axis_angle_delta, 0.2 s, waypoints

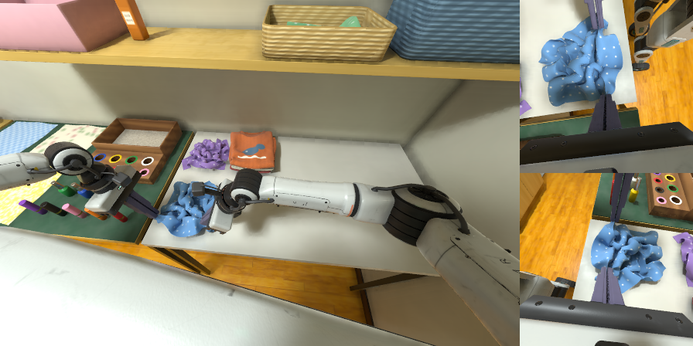R 313 236 842, -7 56 -83, 99 14 0, 2. L 294 412 841, 3 -21 -98, -99 -14 0, 3. Base. Head 14 52. Camera 143 18 1361, 60 15 -79, 24 -97 0

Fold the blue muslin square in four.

right position: 0.3 -1.5 2.4; rotation: -0.19 0.75 0.63 0.2; gripper: 0.1
left position: 0.0 -0.4 2.4; rotation: -0.97 -0.24 0.00 0.5; gripper: 0.0
base: 0.0 0.0 0.0
